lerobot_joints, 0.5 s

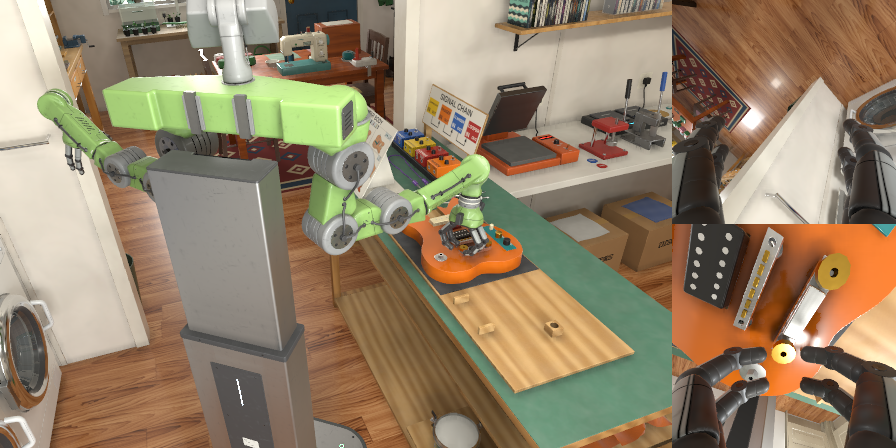R joints 36 -14 86 27 126 137 -156, 402 -443 85, -13 5 -99, -37 -93 0, 32, tips 19 -24 130, 18 24 131, -18 24 130, -18 -24 131. L joints 77 38 42 44 161 126 61, 332 791 304, 49 23 -84, -87 19 -45, 126, tips 18 74 147, 18 -74 147, -18 -74 147, -18 74 147. Torso joints 793. Base. Camera -885 -552 966, 79 31 -52, 33 -94 -5
{"right_j1.pos": 36.3, "right_j2.pos": -13.7, "right_j3.pos": 86.1, "right_j4.pos": 27.0, "right_j5.pos": 126.3, "right_j6.pos": 136.8, "right_j7.pos": -156.5, "right_grip.pos": 26, "right_thumb_x.pos": 18.8, "right_thumb_y.pos": -24.1, "right_thumb_z.pos": 130.5, "right_index_x.pos": 18.4, "right_index_y.pos": 24.2, "right_index_z.pos": 130.6, "right_middle_x.pos": -18.4, "right_middle_y.pos": 24.3, "right_middle_z.pos": 130.3, "right_ring_x.pos": -18.4, "right_ring_y.pos": -24.0, "right_ring_z.pos": 131.2, "left_j1.pos": 76.6, "left_j2.pos": 38.5, "left_j3.pos": 41.9, "left_j4.pos": 43.9, "left_j5.pos": 161.1, "left_j6.pos": 126.0, "left_j7.pos": 61.3, "left_grip.pos": 100, "left_thumb_x.pos": 18.4, "left_thumb_y.pos": 74.0, "left_thumb_z.pos": 146.6, "left_index_x.pos": 18.4, "left_index_y.pos": -74.1, "left_index_z.pos": 146.5, "left_middle_x.pos": -18.4, "left_middle_y.pos": -74.1, "left_middle_z.pos": 146.5, "left_ring_x.pos": -18.4, "left_ring_y.pos": 74.1, "left_ring_z.pos": 146.5, "t1.pos": 793.5, "forward.pos": 0.0, "left.pos": 0.0, "turn_left.pos": 0.0}

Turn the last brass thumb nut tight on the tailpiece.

{"right_j1.pos": 36.2, "right_j2.pos": -13.8, "right_j3.pos": 86.1, "right_j4.pos": 26.7, "right_j5.pos": 126.5, "right_j6.pos": 136.0, "right_j7.pos": -158.2, "right_grip.pos": 20, "right_thumb_x.pos": 18.8, "right_thumb_y.pos": -19.1, "right_thumb_z.pos": 130.5, "right_index_x.pos": 18.4, "right_index_y.pos": 19.2, "right_index_z.pos": 130.6, "right_middle_x.pos": -18.4, "right_middle_y.pos": 19.3, "right_middle_z.pos": 130.3, "right_ring_x.pos": -18.4, "right_ring_y.pos": -18.0, "right_ring_z.pos": 130.2, "left_j1.pos": 76.6, "left_j2.pos": 38.5, "left_j3.pos": 41.9, "left_j4.pos": 43.9, "left_j5.pos": 161.1, "left_j6.pos": 126.0, "left_j7.pos": 61.3, "left_grip.pos": 100, "left_thumb_x.pos": 18.4, "left_thumb_y.pos": 74.0, "left_thumb_z.pos": 146.6, "left_index_x.pos": 18.4, "left_index_y.pos": -74.1, "left_index_z.pos": 146.5, "left_middle_x.pos": -18.4, "left_middle_y.pos": -74.1, "left_middle_z.pos": 146.5, "left_ring_x.pos": -18.4, "left_ring_y.pos": 74.1, "left_ring_z.pos": 146.5, "t1.pos": 793.7, "forward.pos": 0.1, "left.pos": 0.1, "turn_left.pos": 0.0}
